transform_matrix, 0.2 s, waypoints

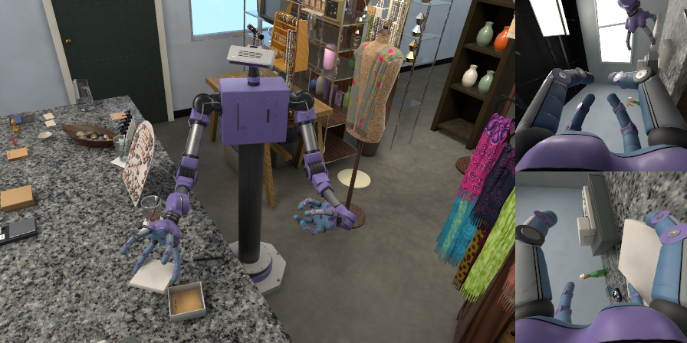R 863 -491 164, 88 -38 -28, 9 72 -68, 194, tips 0 -107 179, 106 0 178, 0 106 177, -106 0 179. L 695 112 187, 28 -86 43, -49 -51 -71, 44, tips 0 32 179, 31 0 178, 0 -32 179, -32 0 179. Camera 1825 -284 1209, -81 14 -57, 16 99 3
right matrix: -0.464 0.092 0.881 0.863 -0.576 0.725 -0.379 -0.491 -0.673 -0.683 -0.284 0.164; gripper: 0.194; thumb: 0.000 -0.107 0.179; index: 0.106 0.000 0.178; middle: 0.000 0.106 0.177; ring: -0.106 0.000 0.179
left matrix: -0.829 -0.486 0.278 0.695 0.011 -0.510 -0.860 0.112 0.560 -0.710 0.428 0.187; gripper: 0.044; thumb: 0.000 0.032 0.179; index: 0.031 0.000 0.178; middle: 0.000 -0.032 0.179; ring: -0.032 0.000 0.179

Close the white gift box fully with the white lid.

right matrix: -0.362 -0.036 0.932 0.873 -0.646 0.730 -0.223 -0.450 -0.672 -0.682 -0.287 0.167; gripper: 0.190; index: 0.102 0.003 0.179; middle: 0.003 0.102 0.178; ring: -0.107 0.000 0.179
left matrix: -0.829 -0.486 0.278 0.695 0.010 -0.509 -0.860 0.112 0.560 -0.710 0.427 0.187; gripper: 0.045; index: 0.032 0.000 0.178; middle: 0.000 -0.033 0.178; ring: -0.031 0.000 0.179
